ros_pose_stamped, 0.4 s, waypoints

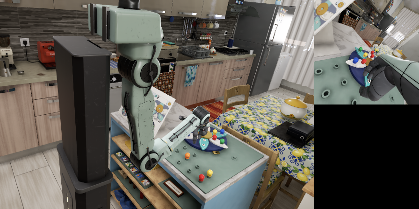R 561 101 101, 5 3 -100, 86 51 6, 34, tips 20 30 149, 31 82 150, 8 83 150, -13 48 80. Base. Camera -307 -632 812, 55 72 -43, 82 -56 11
pose: {position: {x: 0.5614, y: 0.1012, z: 0.1014}, orientation: {x: 0.494, y: 0.869, z: 0.027, w: 0.014}}
gripper: {position: 0.0337}
thumb: {thumb_x: 0.0197, thumb_y: 0.0298, thumb_z: 0.1485}
index: {index_x: 0.0309, index_y: 0.0825, index_z: 0.1499}
middle: {middle_x: 0.0085, middle_y: 0.0828, middle_z: 0.1497}
ring: {ring_x: -0.0133, ring_y: 0.0484, ring_z: 0.0795}
base: {forward: 0.0000, left: 0.0000, turn_left: 0.000}

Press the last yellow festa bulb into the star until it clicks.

pose: {position: {x: 0.5080, y: -0.0351, z: 0.1002}, orientation: {x: 0.595, y: 0.803, z: 0.022, w: 0.016}}
gripper: {position: 0.0333}
thumb: {thumb_x: 0.0196, thumb_y: 0.0295, thumb_z: 0.1485}
index: {index_x: 0.0307, index_y: 0.0829, index_z: 0.1497}
middle: {middle_x: 0.0085, middle_y: 0.0826, middle_z: 0.1496}
ring: {ring_x: -0.0133, ring_y: 0.0483, ring_z: 0.0791}
